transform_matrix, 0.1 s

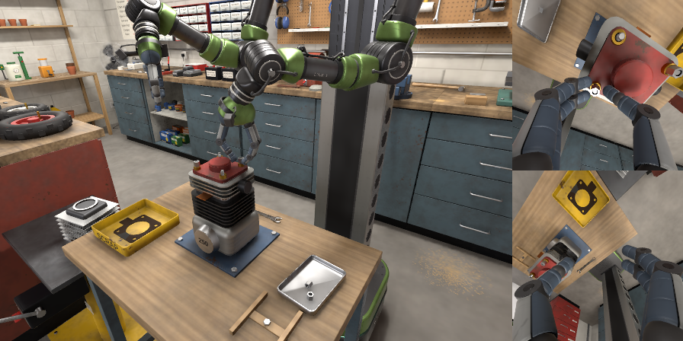R 534 -335 385, 0 0 -100, -59 -81 0, 70, tips 0 -45 145, 12 43 147, -12 43 146. L 514 -63 255, 3 2 -100, 39 -92 -1, 16, tips 0 16 145, 12 -17 146, -12 -18 147. Base. Camera 1027 395 549, -70 -56 -44, -61 79 -4
right matrix: 0.806 -0.592 0.002 0.534 -0.592 -0.806 0.000 -0.335 0.002 -0.002 -1.000 0.385; gripper: 0.070; thumb: 0.000 -0.045 0.145; index: 0.012 0.043 0.147; middle: -0.012 0.043 0.146
left matrix: 0.922 0.387 0.027 0.514 0.386 -0.922 0.020 -0.063 0.033 -0.008 -0.999 0.255; gripper: 0.016; thumb: 0.000 0.016 0.145; index: 0.012 -0.017 0.146; middle: -0.012 -0.018 0.147
base: 0.000 0.000 0.000

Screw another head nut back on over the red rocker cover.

right matrix: 0.806 -0.592 0.002 0.535 -0.592 -0.806 0.001 -0.335 0.001 -0.002 -1.000 0.385
left matrix: 0.885 0.464 0.031 0.517 0.464 -0.886 0.013 -0.065 0.034 0.003 -0.999 0.257; gripper: 0.019; thumb: 0.000 0.019 0.145; index: 0.012 -0.016 0.146
